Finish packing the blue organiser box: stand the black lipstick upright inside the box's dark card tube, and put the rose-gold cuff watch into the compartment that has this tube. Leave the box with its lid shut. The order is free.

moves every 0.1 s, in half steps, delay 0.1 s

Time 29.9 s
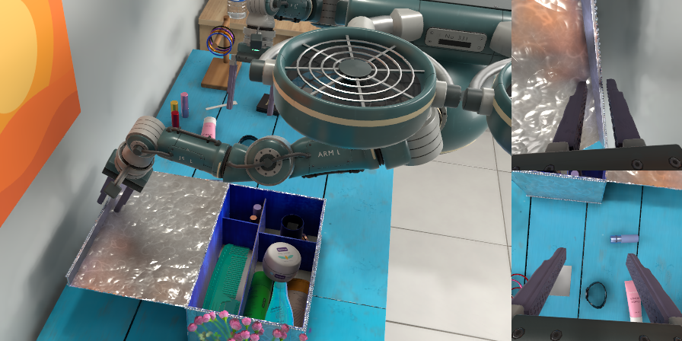C540 R505703546491591459402499519080e549669604 L435721487459589519412456516025e514669464

L498502499500500500497
L498502499499500502497
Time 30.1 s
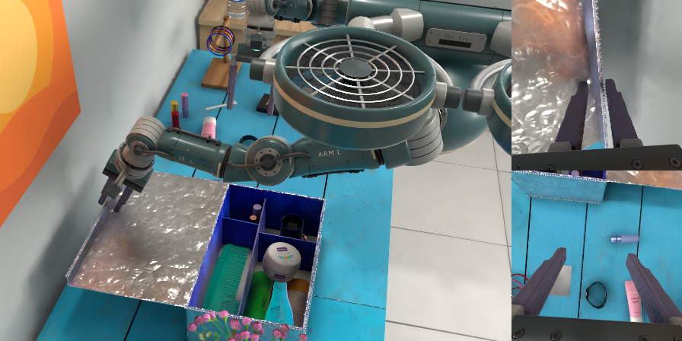C540 R505703546491591459402499519080e549669604 L435721487459589519412456516023e514669464

L497502501499500502497
L500502500500500500497
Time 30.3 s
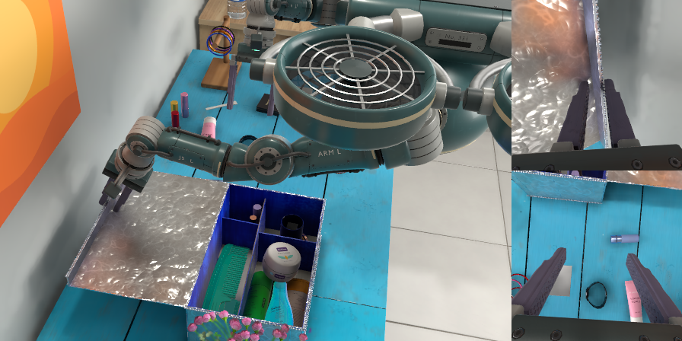C540 R505703546491591459402499519080e549669604 L435721487459589519412456517020e514669464

L500500500500500500497
L497500501502500501497
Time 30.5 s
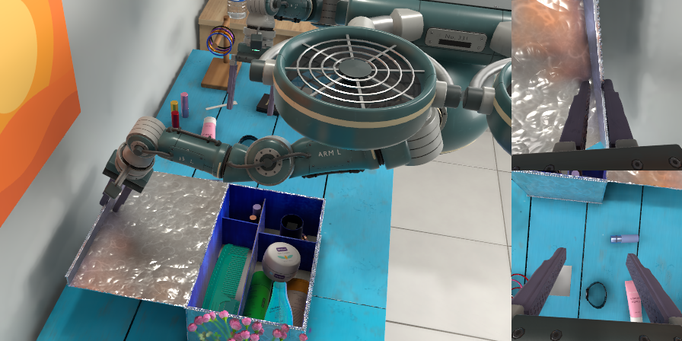C540 R505703546491591459402499519080e549669604 L435721487459589519412456517017e514669465

L500502500500500500497
L500502500500500500497
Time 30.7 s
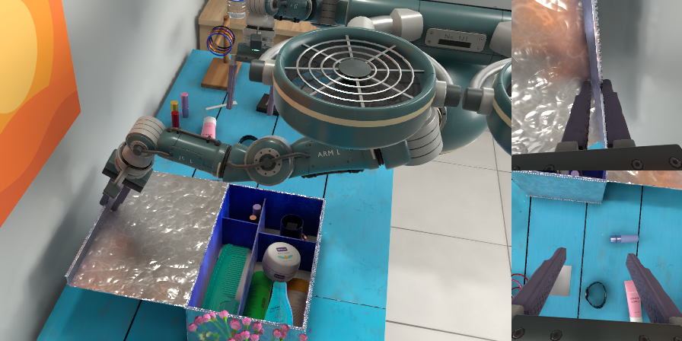C540 R504703546491591459402499519080e549669604 L435721487459589519412456517014e514669464

L503502499500500500497
hold
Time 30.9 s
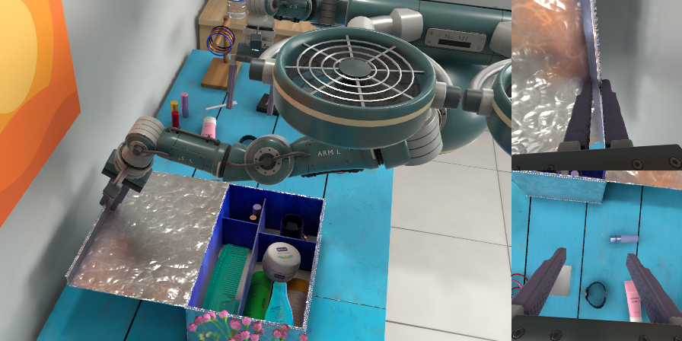C540 R504703546491591459402499519080e549669604 L435721487459589519412456517011e514669465

L504502498500500500497
hold
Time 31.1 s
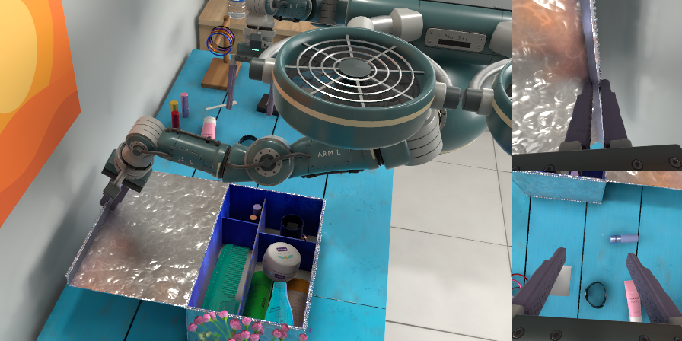C540 R504703546491591459402499519080e549669604 L435721487458589519412455516010e514669464

L503504499
hold
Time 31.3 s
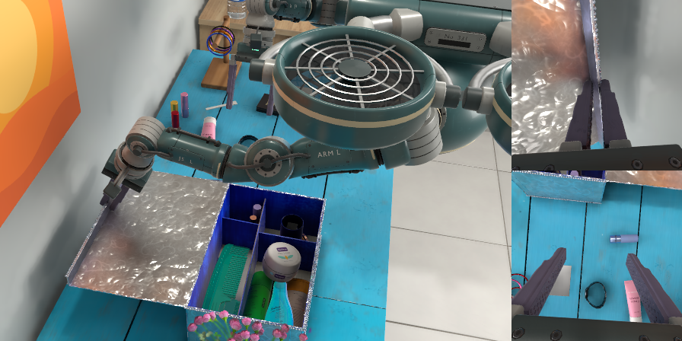C540 R504703546491591459402499519080e549669604 L435721487459589519412455516009e514670464

hold
L505480499505502503500
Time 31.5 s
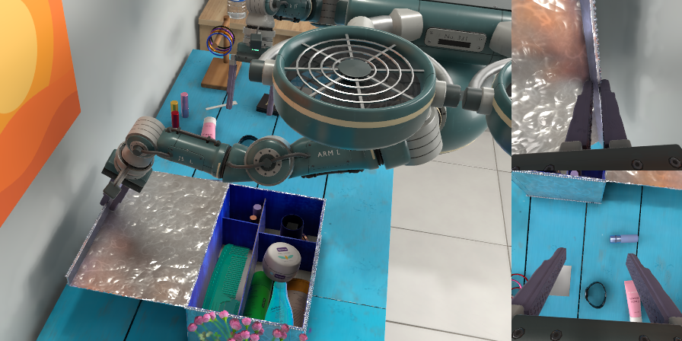C540 R504703546491591459402499519080e549669604 L435721487459589519412456516009e514669464

L508456498512506507500
L514432496519508511500
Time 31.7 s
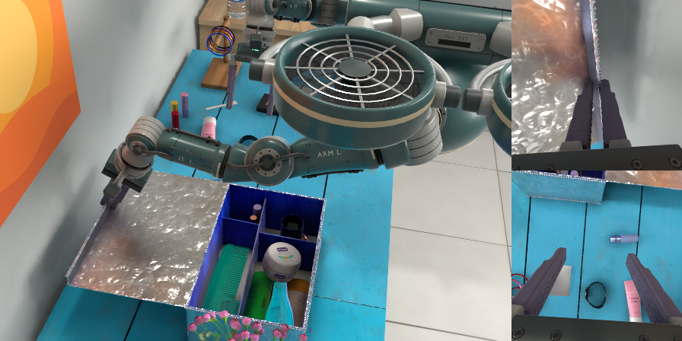C540 R504703546491591460402499519080e549669604 L435720487459589520412455516009e514670463

L520424493522510515500
L527420493522512515500
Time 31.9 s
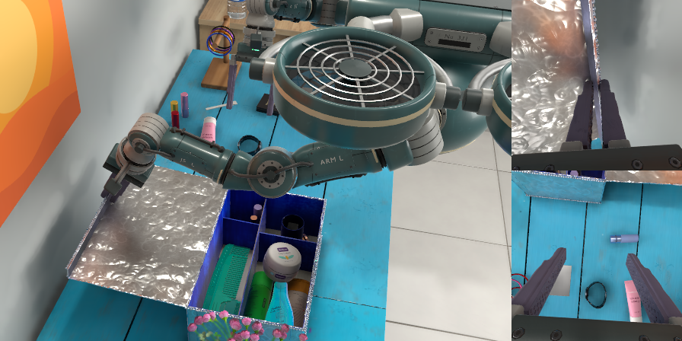C540 R504703546491591459402499519080e549669604 L436714487456586526414451516008e515672458

L534420489522512515500
L540422491522514515497
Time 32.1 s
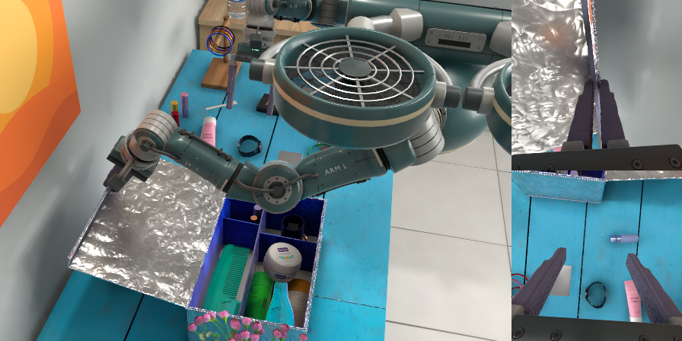C540 R504703546491591459402499519080e549669604 L438706486453581534417446515007e518675452

L545426489523514516500
L551432488522516515500
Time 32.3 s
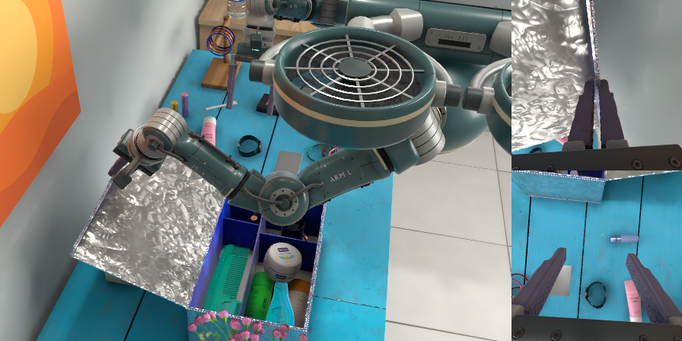C540 R504703546491591459402499519080e549669604 L442698486451576542421441515006e520677447

L555436488519514515506
L555444488517512519500
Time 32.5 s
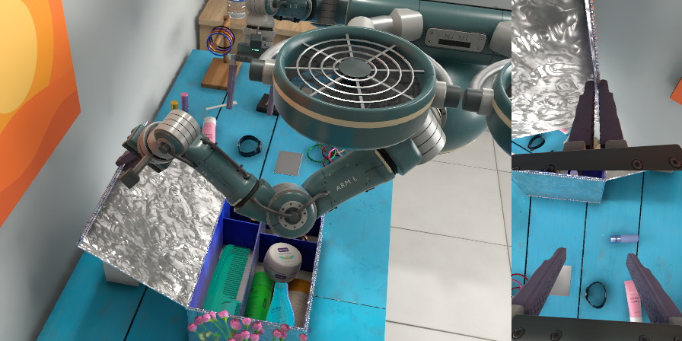C540 R504703546491591459402499519080e549669604 L446691485449570550425435514005e523679442

L553454489515512522506
L551462488514510524500
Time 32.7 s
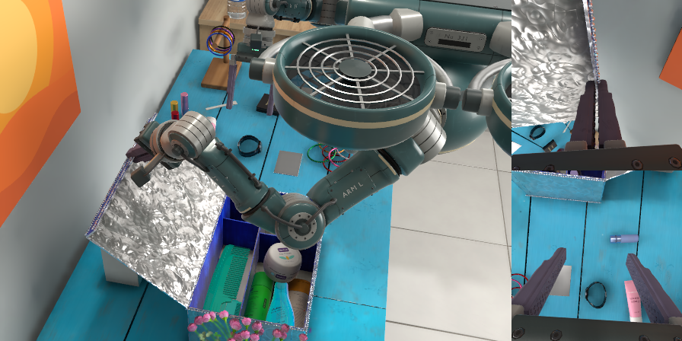C540 R504703546491591459402499519080e549669604 L452685484447564556430430513003e526681438

L553466489511508525500
L554470487510508527500
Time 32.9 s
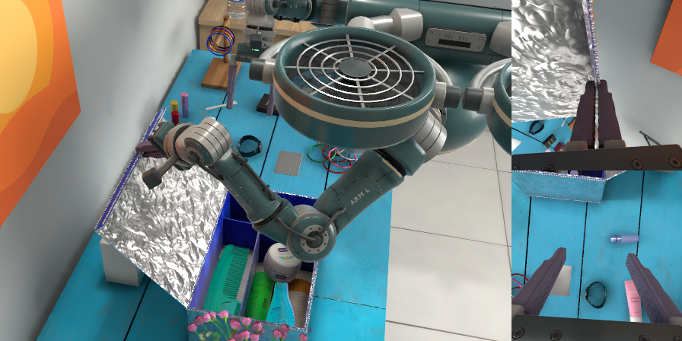C540 R504703546491591459402499519080e549669604 L457680483444556561437423512003e531684434

L555472488510508527500
L555476488509510524500
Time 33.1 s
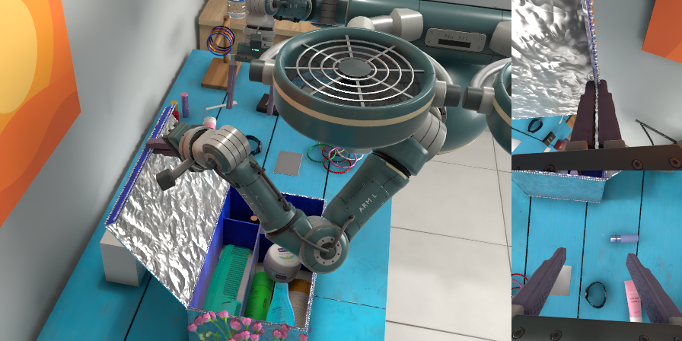C540 R504703546491591459402499519080e549669604 L462677482440548564445417510003e536687431

L558480487509510524500
L558484487509510524500
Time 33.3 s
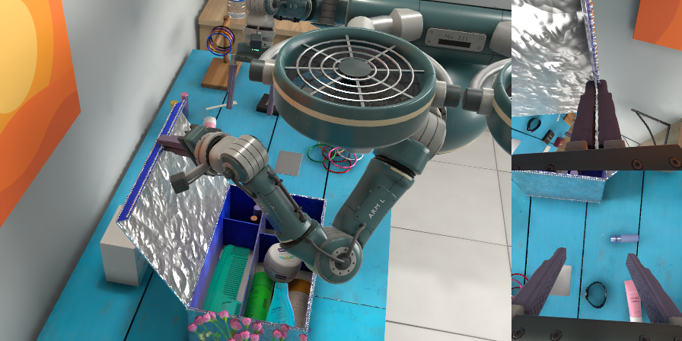C540 R504703546491591460402499519080e549669604 L467674481438540567453412509003e541690429

L561486487509510524500
L561492487508510523500
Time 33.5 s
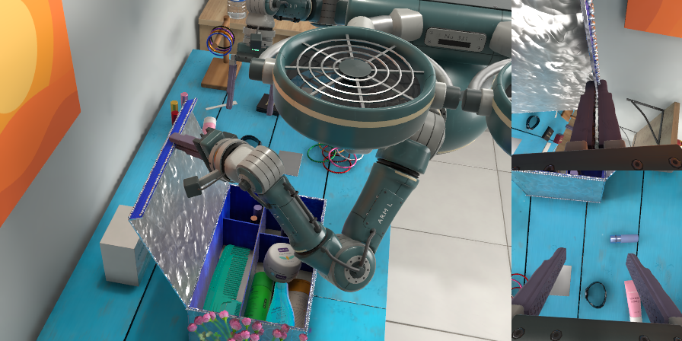C540 R504703546491591459402499519080e549669604 L472672480436532570462408507003e547694429

L561494487507510525500
L561500487505510524500
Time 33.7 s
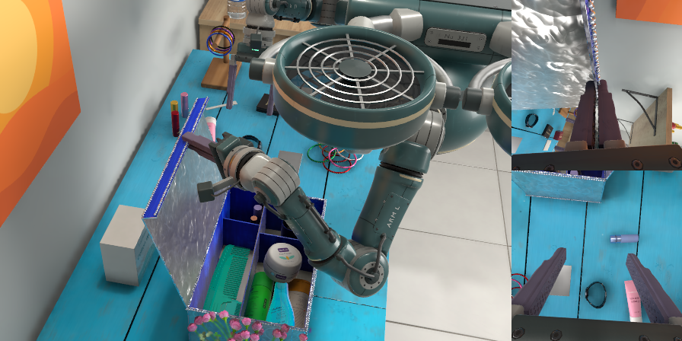C540 R504703546491591459402499519080e549669604 L478670479436524573470405505003e553698430

L562502485505510524500
L562506485505508524500e557534537
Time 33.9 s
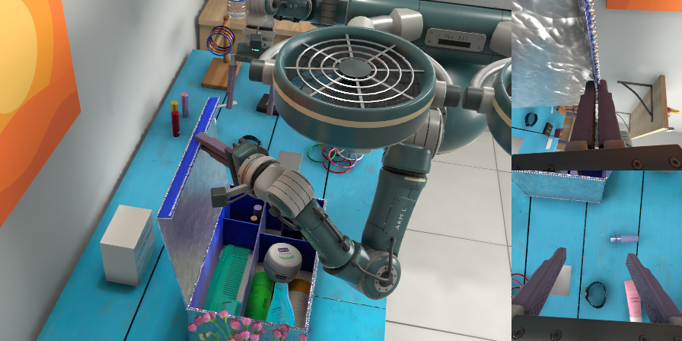C540 R504703546491591460402499519080e549669604 L484670478437516576480402504003e559701432

L562510485505508524500
L559512486505508524500
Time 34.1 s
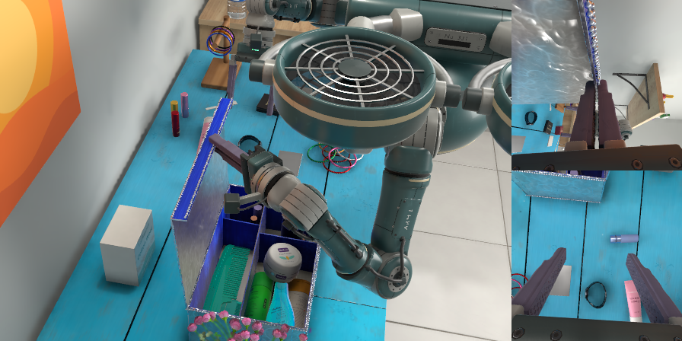C540 R504703546491591460402499519080e549669604 L490669476438508578489401502003e565705436

L557516485503508523500
L556520486503508523500
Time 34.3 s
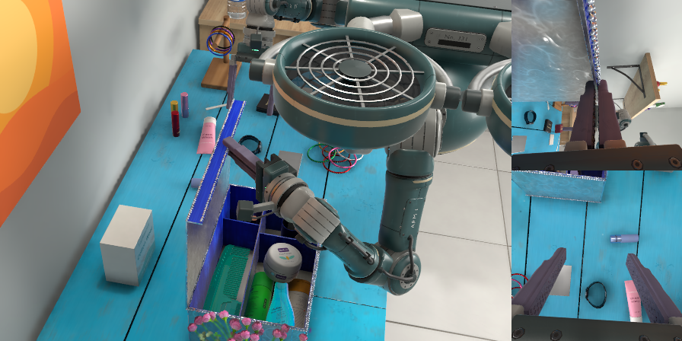C540 R504703546491591460402499519080e549669604 L496670475440500580499400500003e570708441

L555522485503508523500
L546522487502508520500
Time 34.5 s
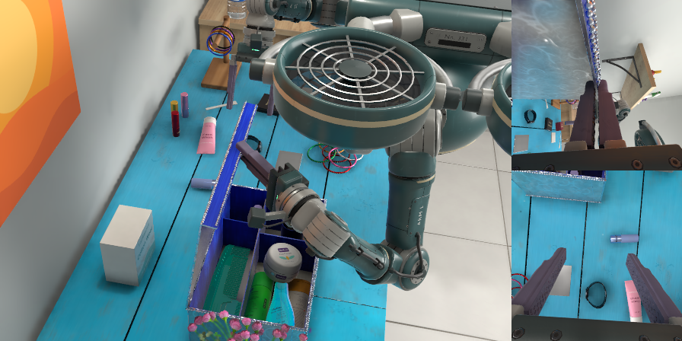C540 R504703546491591460402499519080e549669604 L502671474442494581508400498004e575709445

L536520490501506514528
L520514493500502507500
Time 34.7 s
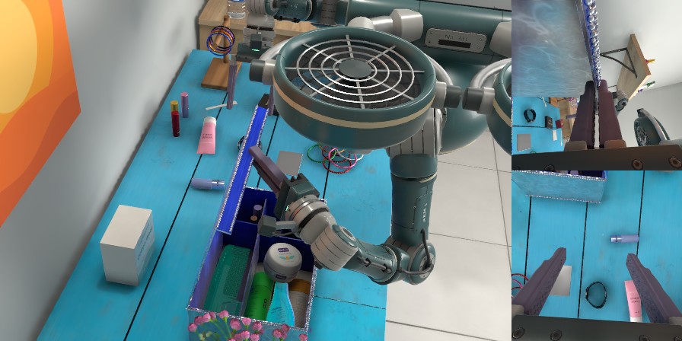C540 R505703546491591460402499519080e549669604 L507672473445487583517401496004e579710449

L507510495499500502500
hold
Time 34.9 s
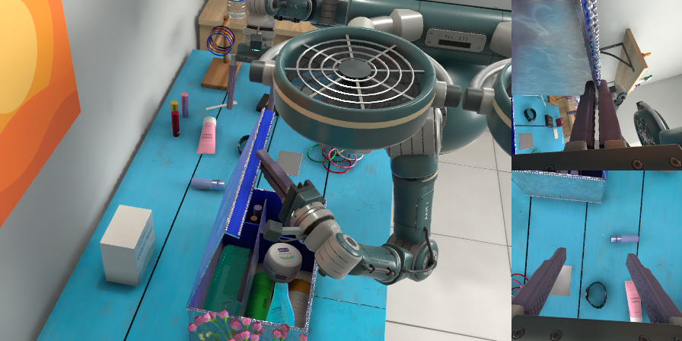C540 R505703546491591459402499519080e549669604 L509673473447485583521402495004e580711451

hold
hold
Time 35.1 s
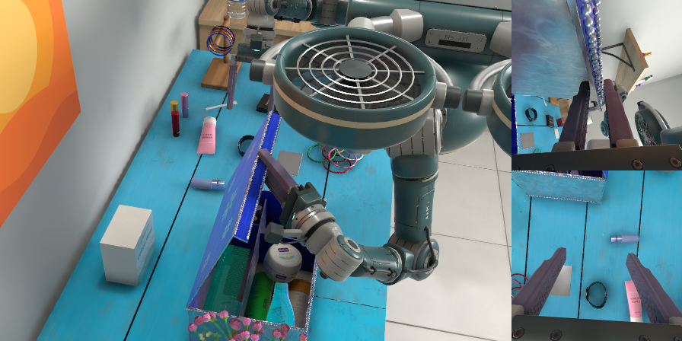C540 R505703546491591459402499519080e549669604 L509674472446485583521402496022e580711451

hold
hold
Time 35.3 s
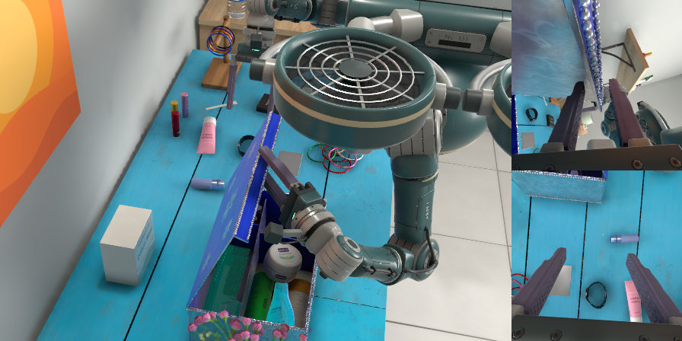C540 R505703546491591459402499519080e549669604 L509674472446486583520402496032e580711451

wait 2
L523500497499500497511
L547500490499498497531
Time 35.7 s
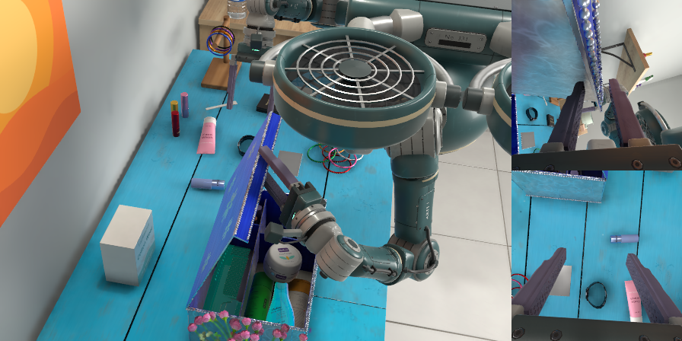C540 R505703546491591459402499519080e549669604 L509674472446486583520402496032e580711451

L573510485500498496500
L583524483500498493540
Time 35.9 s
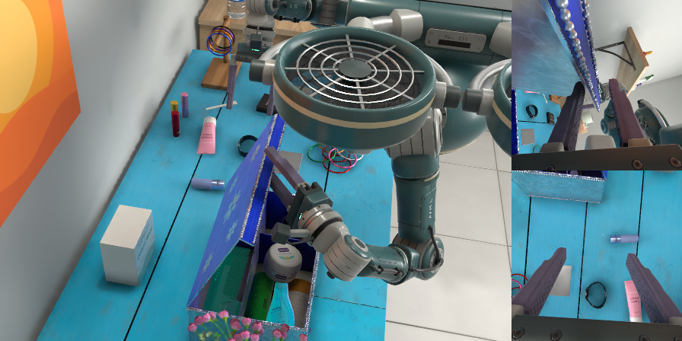C540 R504703546491591459402499519080e549669604 L514674471446487583519402497032e584710451

L585542484499498490540
L575552486497498485535
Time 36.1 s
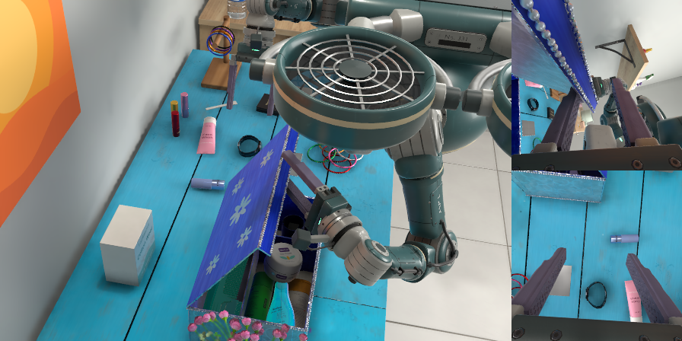C540 R504703546491591460402499519080e549669604 L522676470445488582517401497045e591709454

L550554489497500477500
L528548495495502469500
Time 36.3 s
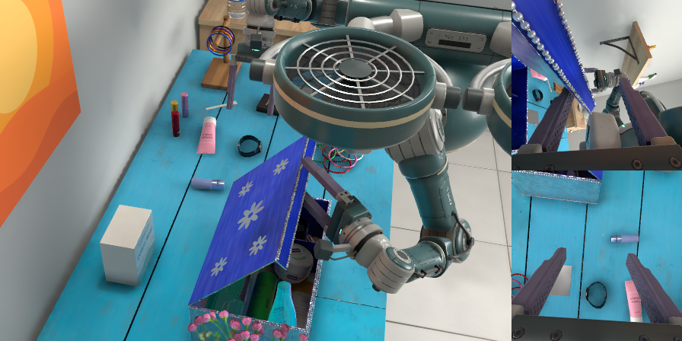C540 R505703546491591459402499519080e549669604 L529682468443491582512401498063e598707458

L513542498494502466500
L507540500494500466500
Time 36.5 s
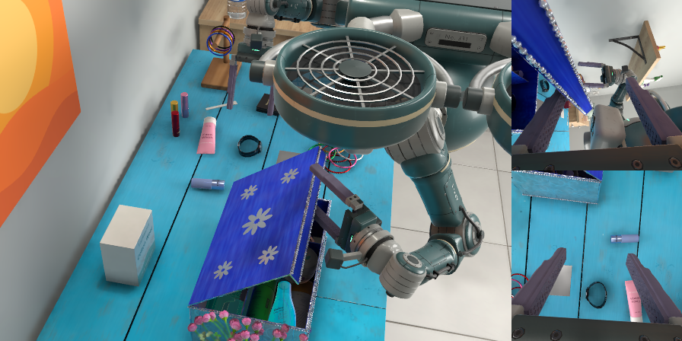C540 R505703546491591459402499519080e549669604 L533686468443498582502400499080e602705459

L505540499493500468500
L505540499493500468500
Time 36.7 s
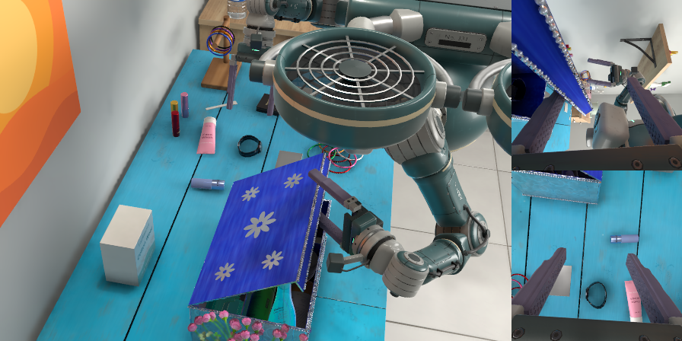C540 R505703546491591459402499519080e549669604 L534690468443506582491400501080e604703458

L503540499494500471500
L503538499494500471500
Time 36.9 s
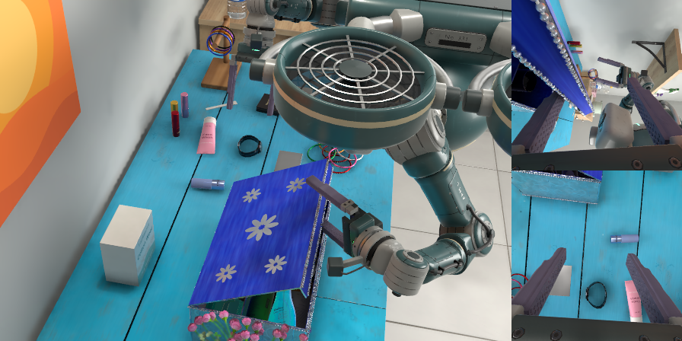C540 R505703546491591459402499519080e549669604 L534694468444514582480402504080e605702456

L501538498494500471500
L501536498494500474500
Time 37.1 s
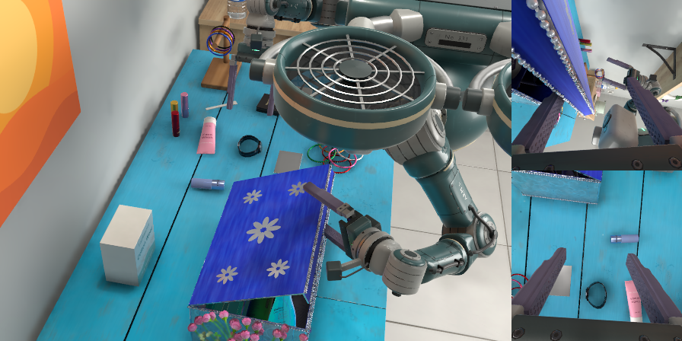C540 R505703546491591459402499519080e549669604 L534698468446521581470405505080e606701455

L503534499495498476500
L507530500495498476500
